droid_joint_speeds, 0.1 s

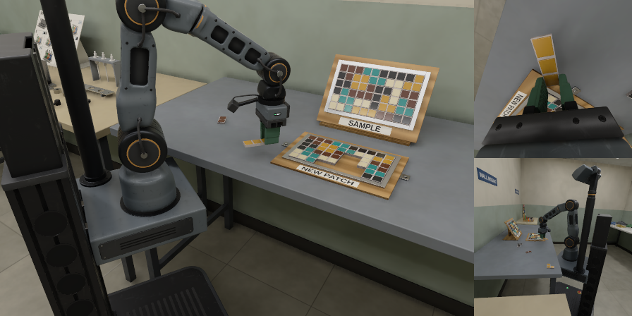R joints 8 1 124 0 56 1, 394 -47 60, 0 1 -100, 17 98 1, 23. Torso joints 381. Base. Camera -66 -810 500, 37 79 -50, 90 -43 -1

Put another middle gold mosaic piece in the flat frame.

[0.48, 0.62, -0.78, 0.00, 0.17, 0.70, 1.00, 0.000, 0.000, 0.000, 0.00]
